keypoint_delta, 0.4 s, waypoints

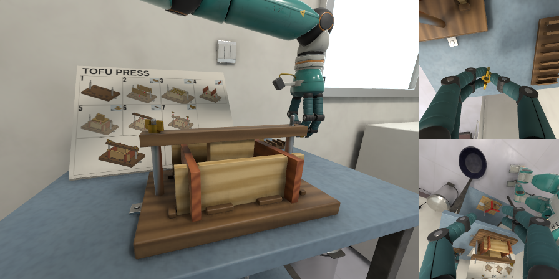R 346 1 -5, -20 97 16, -70 -3 -71, 44, tips 0 -31 145, 12 30 146, -12 30 146. L 235 81 414, 1 100 1, -6 -1 100, 5, tips 0 10 143, 12 -11 145, -12 -13 145. Base. Head 44 14. Camera 180, 0 25 97, 100 0 0

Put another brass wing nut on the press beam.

R500500500503500503497500497t500500500i500499500m500500500 L464431431504499494494499504t500468478i500527485m500533481 E500500
